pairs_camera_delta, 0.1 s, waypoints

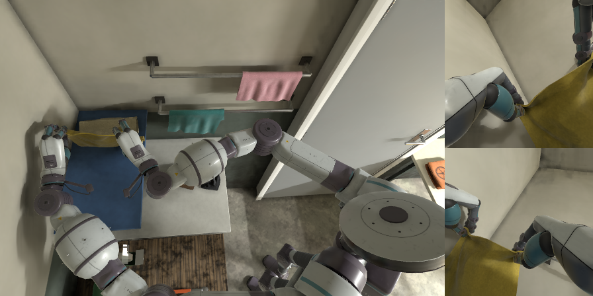R -362 -65 937, -54 -51 67, -13 -74 -66, 0, tips 20 46 154, 33 60 154, 6 62 155. L -553 -57 919, -25 -60 76, 1 78 62, 0, tips 20 -43 154, 27 -63 155, 6 -61 153. Base. Camera 2227, 8 -48 -87

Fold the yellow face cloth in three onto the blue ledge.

R: position x=+1 y=+22 z=+5 rotation rx=-0.8 ry=+0.5 rz=-0.3 thumb thumb_x=+5 thumb_y=+31 thumb_z=-13 index index_x=-5 index_y=-17 index_z=-8 middle middle_x=+1 middle_y=-10 middle_z=-5 | L: position x=+0 y=+22 z=+5 rotation rx=-0.8 ry=+0.1 rz=-0.2 thumb thumb_x=+4 thumb_y=-31 thumb_z=-11 index index_x=+2 index_y=+21 index_z=-9 middle middle_x=+1 middle_y=+7 middle_z=-3 | base forward=+1 left=+0 turn_left=+0.0
